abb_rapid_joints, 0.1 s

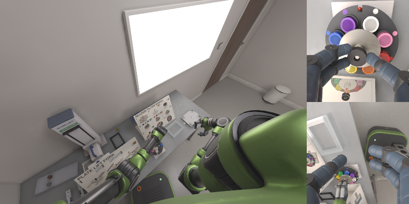R joints 62 -6 120 46 -99 123, 317 -466 1072, 7 14 -99, -98 -18 -9, 32, tips 0 -25 146, 12 24 146, -12 24 146. L joints -53 22 55 -13 -108 -25, 374 -137 887, 2 -12 -99, -23 97 -12, 20, tips 0 20 145, 12 -17 146, -12 -18 146. Torso joints 821. Base. Camera 105 -27 1823, 61 -21 -77, -32 -95 0
T_ROB_R: MoveAbsJ [62.2,-6.5,119.8,45.7,-99.3,123.4], vmax, fine, tool0;
T_ROB_R: g_MoveTo 32.3;
T_ROB_R: Set_thumb [0.0,-25.2,145.6];
T_ROB_R: Set_index [11.5,24.0,146.3];
T_ROB_R: Set_middle [-11.5,24.5,146.3];
T_ROB_L: MoveAbsJ [-52.6,22.2,55.0,-13.3,-107.8,-24.9], vmax, fine, tool0;
T_ROB_L: g_MoveTo 20.0;
T_ROB_L: Set_thumb [0.0,19.6,145.1];
T_ROB_L: Set_index [11.5,-17.3,146.1];
T_ROB_L: Set_middle [-11.5,-17.8,146.2];
Set_torso [821.0];
Set_base [0.0,0.0,0.0];

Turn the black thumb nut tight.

T_ROB_R: MoveAbsJ [62.2,-6.4,119.7,45.7,-99.4,123.4], vmax, fine, tool0;
T_ROB_R: Set_thumb [0.0,-25.8,144.8];
T_ROB_R: Set_index [11.5,24.1,146.2];
T_ROB_R: Set_middle [-11.5,24.6,146.2];
T_ROB_L: MoveAbsJ [-55.5,18.4,60.7,-29.6,-95.8,-60.1], vmax, fine, tool0;
T_ROB_L: g_MoveTo 5.2;
T_ROB_L: Set_thumb [0.0,10.3,141.8];
T_ROB_L: Set_index [11.5,-11.5,144.1];
T_ROB_L: Set_middle [-11.5,-11.4,144.0];
Set_base [0.0,0.1,0.0];
